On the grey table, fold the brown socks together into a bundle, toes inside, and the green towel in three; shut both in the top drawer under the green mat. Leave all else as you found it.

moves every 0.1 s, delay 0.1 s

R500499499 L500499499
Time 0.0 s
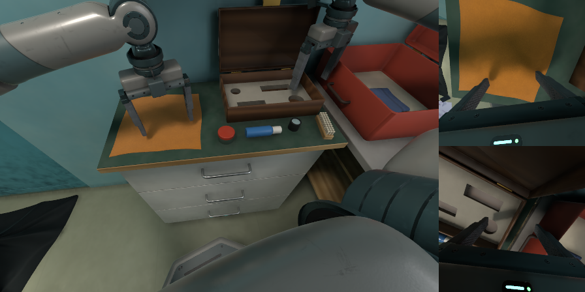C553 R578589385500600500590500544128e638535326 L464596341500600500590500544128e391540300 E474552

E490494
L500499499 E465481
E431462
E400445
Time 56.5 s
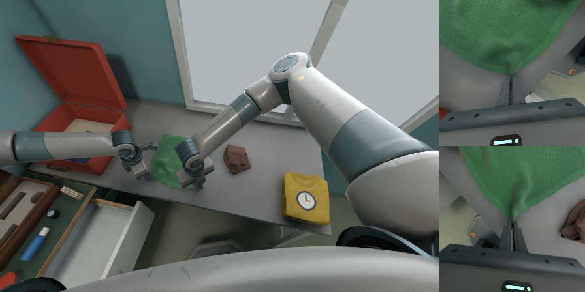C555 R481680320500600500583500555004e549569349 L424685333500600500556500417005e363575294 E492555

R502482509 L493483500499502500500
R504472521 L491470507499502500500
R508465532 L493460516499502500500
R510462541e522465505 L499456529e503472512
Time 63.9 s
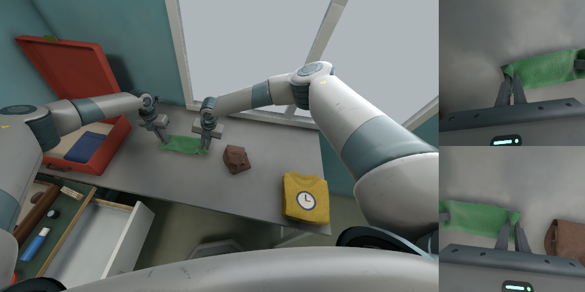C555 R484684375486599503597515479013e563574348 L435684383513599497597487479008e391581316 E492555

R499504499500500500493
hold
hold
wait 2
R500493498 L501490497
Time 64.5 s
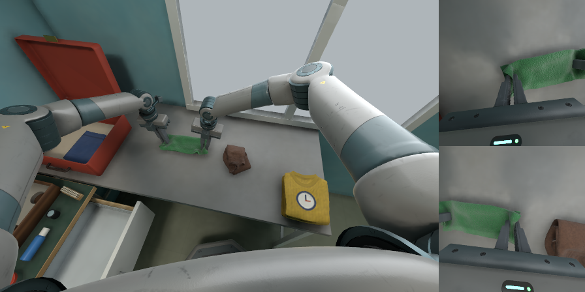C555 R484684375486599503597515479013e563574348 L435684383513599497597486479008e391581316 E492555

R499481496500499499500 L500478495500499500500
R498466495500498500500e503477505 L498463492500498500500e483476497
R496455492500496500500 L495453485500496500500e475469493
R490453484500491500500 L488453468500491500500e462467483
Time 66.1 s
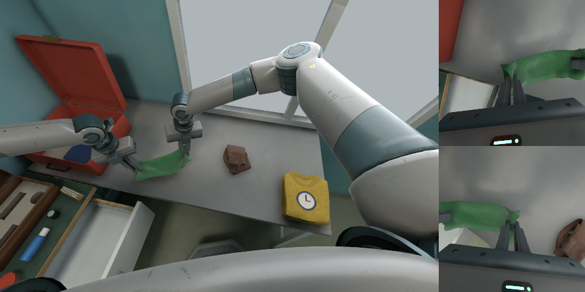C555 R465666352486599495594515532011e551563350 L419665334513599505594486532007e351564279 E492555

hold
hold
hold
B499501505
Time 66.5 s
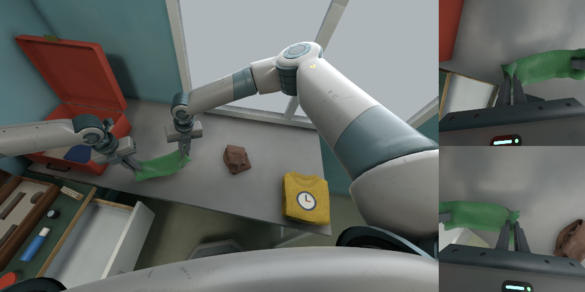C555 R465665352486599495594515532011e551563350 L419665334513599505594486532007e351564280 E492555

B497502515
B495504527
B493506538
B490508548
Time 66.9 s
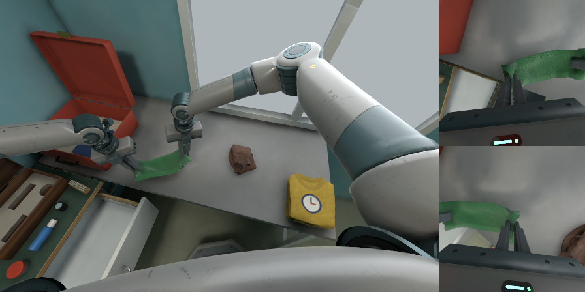C555 R464665352486599495593515532011e551563349 L419664333513599505594487532007e350564279 E492555

B488509557
B487510565
B486511572
B485512577
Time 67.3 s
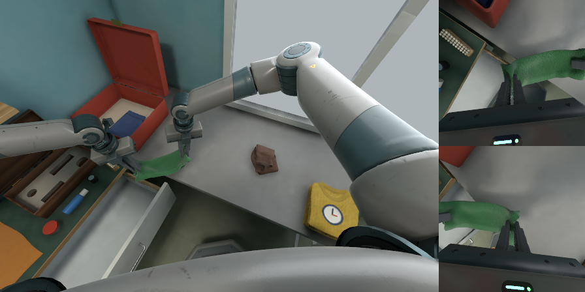C555 R464665352486599495594515532011e555563349 L419665334513599505594486532007e353564284 E492555

B485512579
B485512580
B484511579
B484511577
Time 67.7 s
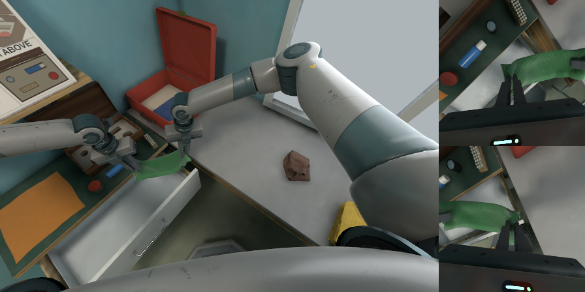C555 R465666352486599495594515532011e556563349 L419665334513599505594486532007e354564285 E492555

B486511573
B487510566
B489509558
B491508549
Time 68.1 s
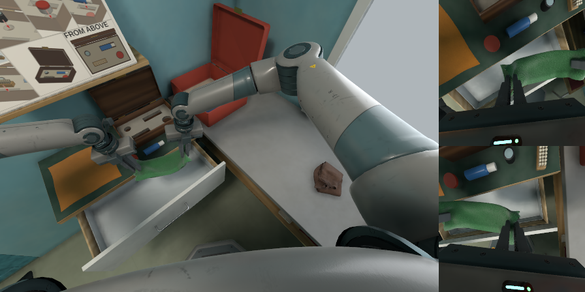C555 R465666352486599495594514532011e552563350 L419665334513599505594486532007e352564280 E492555

B493506539
B494504528
B497502517
hold
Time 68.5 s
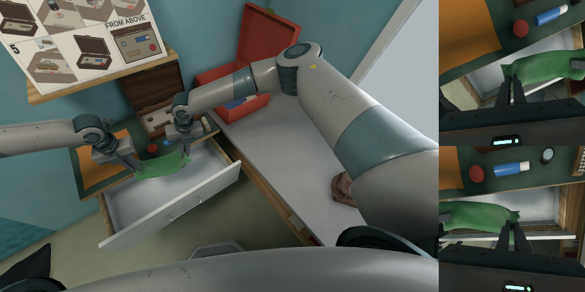C555 R465665352486599495594514532011e552564350 L420665334513599505594486532007e352564280 E492555

hold
hold
hold
hold
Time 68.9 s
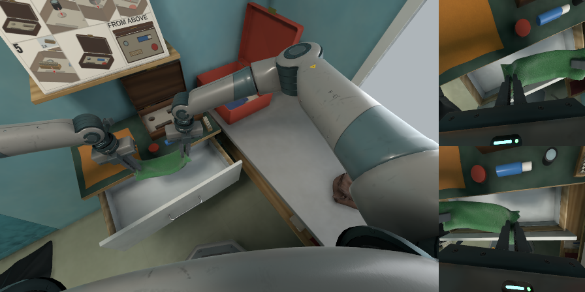C555 R465666352486599495594515532011e551564349 L419665334513599505594486532007e351564279 E492555

hold
hold
hold
R493505497500495500500 L496505490500495500500
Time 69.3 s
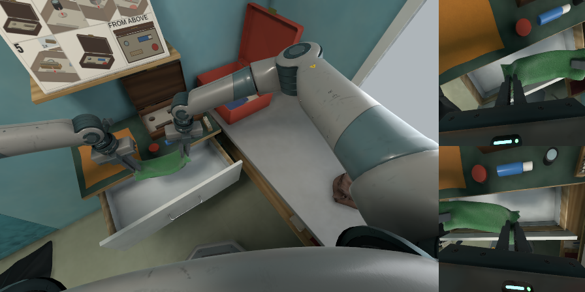C555 R465665352486599495594515532011e552563350 L419665334513599505594486532007e351564280 E492555

R483513493500490500500 L490513479500490500500
R471527489500485500500 L483528467500485500500
R466541489501483500500 L480541463500483500500
R473557491501486500500e461544483 L484557470500486500500
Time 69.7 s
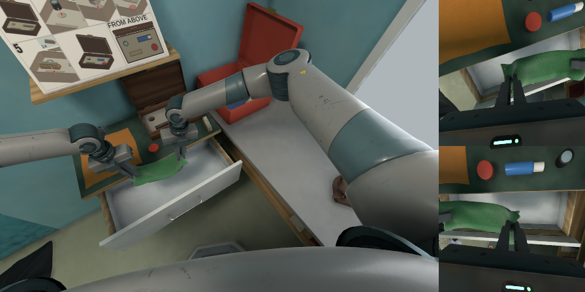C555 R459671350487599493590515542011e546567349 L415670328512599506590486541007e349566275 E492555

R484568495e470550480 L491568482e506533497
R495575498e477554478 L497575493e515537510
R500578500e480556475 L500577498e520540515
R502576498e481555472 L501575498e521541514
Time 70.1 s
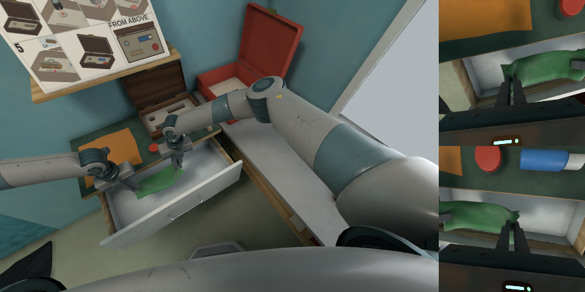C555 R453695349488599492585515550011e535586341 L413694322512599507586486550007e351579273 E492555

R503572496e482552471 L502571495e522541512
R504562492e485546472 L504562492e521538509
R506554491e488539474 L506553490e519534506
R508545489e491532478 L508544489e517530504
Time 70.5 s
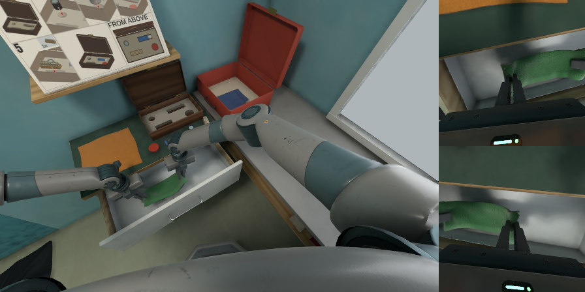C555 R454716347488599492585514550011e530601333 L413715321512599507586486550007e357591276 E492555

R509539489e493528480 L508538488
R509533489e495524482 L508533489
R508528490e495521483 L506529489
R509519494e498514489 L502519491
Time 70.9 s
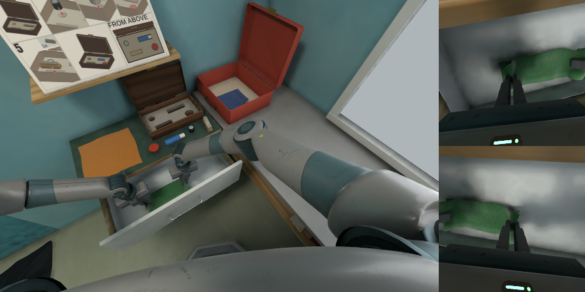C555 R456727345488599493585514550011e529607328 L415726318512599507586486550007e360597276 E492555

R510510500500500501511 L496510490500500500515
R512503504 L492503492
R514501506500500500523 L490500491500500500528
R514498507 L488499491
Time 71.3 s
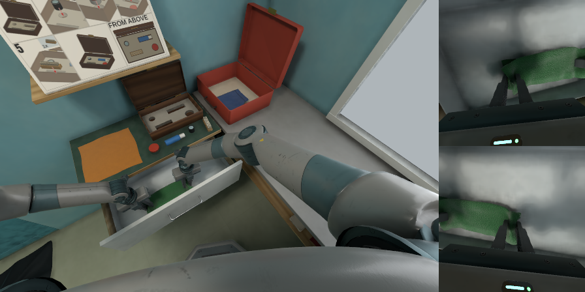C555 R460731345487599492585515550040e530610327 L414730315512599507586486550040e361600275 E492555

R516496509 L486496489
R519490512 L482491487
R521482512 L482483487
R516463509e524472525 L486466490
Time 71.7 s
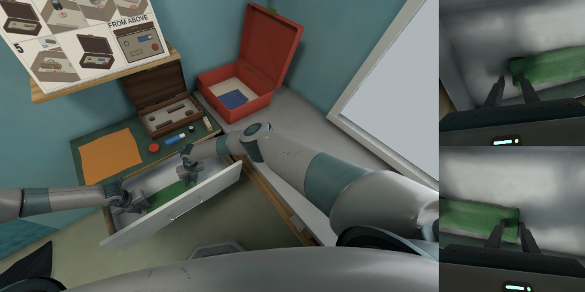C555 R465729348488599493585514550040e536608330 L408728311512599507586486550040e357597271 E492555

R508443504e524458531 L494448495
R501426500e521447533 L500432499
R498417496e519443531 L504423501
R497413495e517441528 L506419502
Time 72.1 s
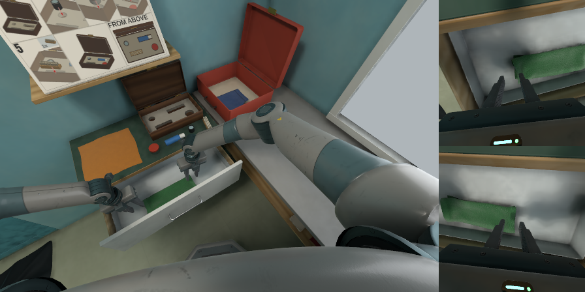C555 R466709349487599493585514550040e543594340 L407710310512599508586486550040e350586266 E492555

R501414494499501500507e519443524 L508419502500503501494
R518423492499505499500e530446521 L517428500501515503500
R540437490499510499513e546453517 L526442497501530505488
R563457488499514498500e561463512 L534463495502543507500
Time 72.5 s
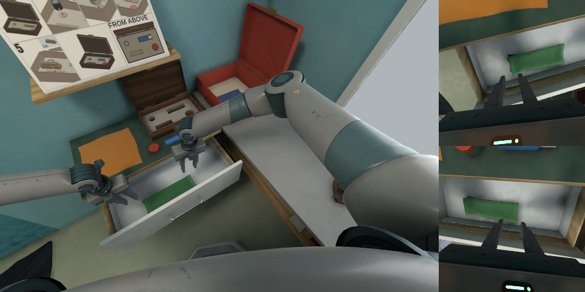C555 R470685348488599494587514546054e553576348 L411687311511599507591487539027e346575264 E492555

R577473488499517498508e570473506 L538481495503550509493
R585483487499519498500e575480500 L540495494503554510500
R587487487499520498507e578484494 L540501494503555510493
R587489486499521497500e579486489 L539504493503555510500
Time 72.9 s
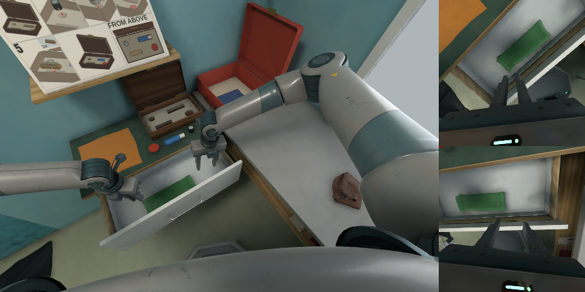C555 R494677344488599496595512529069e575567349 L422683309504600506599497483013e351574277 E492555

R588489486498521497508e579487484 L539504494503555509500e535504551
R588489486499520497500e579488478 L539505494503555509500e539504552
R588489486499520497507e579487472 L540504494504555510487e541508549
R588490486499520497500e578487467 L542506489505553511500e543521541
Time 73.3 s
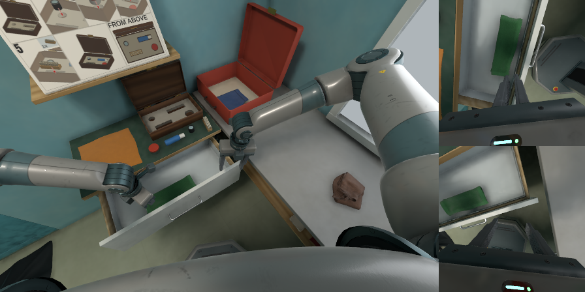C555 R521674341490599498599510507084e601563343 L434685308498600509572507431000e362576292 E492555

R587490486499520497508e577487461 L544508481508549512500e544537531
R587490486499520497500e576488454 L541514472514536513500e546557519
R586489486499520497508e578496444 L535519468520521512500e548573505
R587489486499520497500 L525525473526509510500e542585483
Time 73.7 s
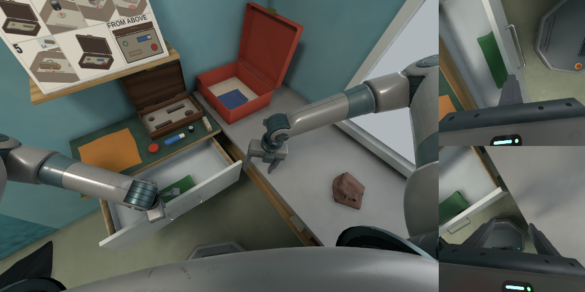C555 R545671337492600499599508487100e619560333 L445688302492598520535521409000e372585299 E492555

R587489486500521497507 L516529482530503509500e534588464
R587489487500520497500 L508531491532500509500e527585450
R586489486500520497508 L502532495532500510500e524577442
R586489486499520497500 L499530497531499509500e521567439
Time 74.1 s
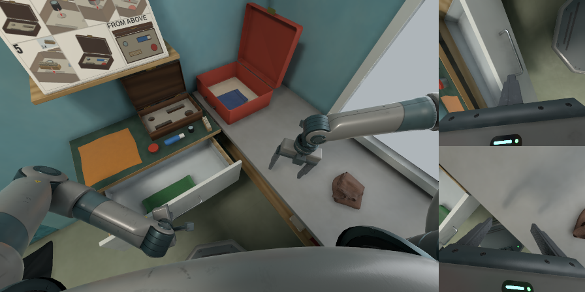C555 R573668334494600500594505466115e643558313 L451697297484586549526551418000e384612292 E492555

R586489486499521497507e545496420 L498528498529500509500e518556440
R587489486499521497500 L498523498524500507500e516543450
R587490486500520496506 L498517498518500506500e513530462
R584493484500518497500 L498510498511500504500e508517477
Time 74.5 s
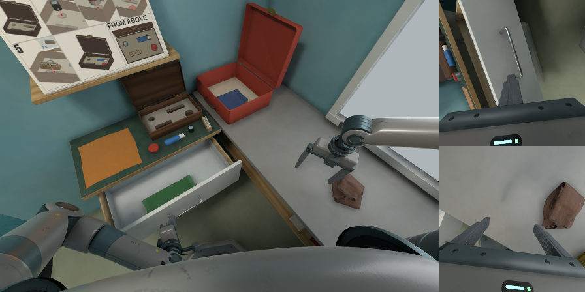C555 R600665330497600500584503445128e659556288 L451706297476566571521575437000e390631275 E492555

R580498482500515497500
R571506478500511498500
R562513476500507498500
R549516476
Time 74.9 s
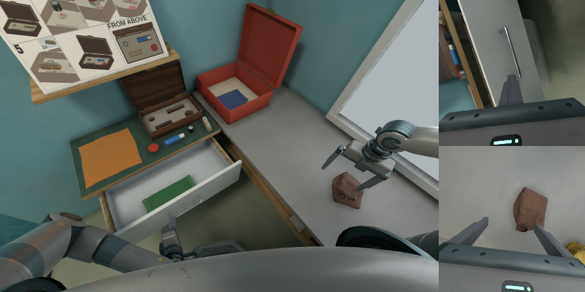C555 R627666324499600500574501432128e666554263 L450708297474560576519580443000e392636269 E492555

R537514479
R523509486
hold
hold
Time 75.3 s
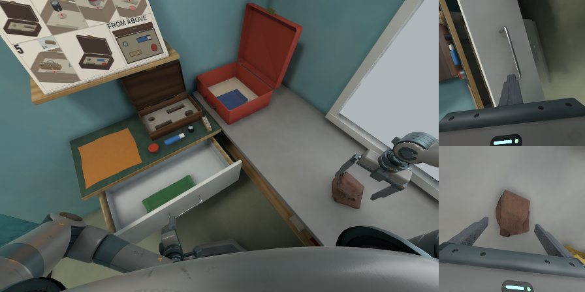C555 R636670319500600500573500431128e667554256 L450708297475560576519580443000e392636269 E492555

hold
R500499499
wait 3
R498499499 L498500499
R497498499
hold
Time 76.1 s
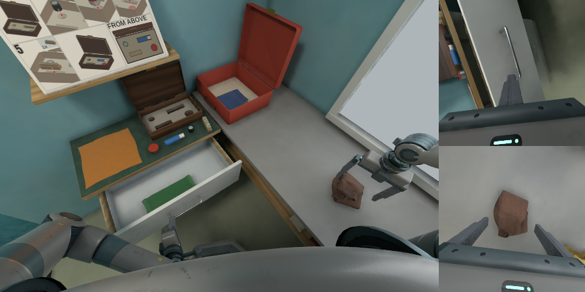C555 R637670319500600500573500431128e667554256 L450708297475560576519580443000e392635269 E492555

hold
L499500499
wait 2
R505506501
R510515502
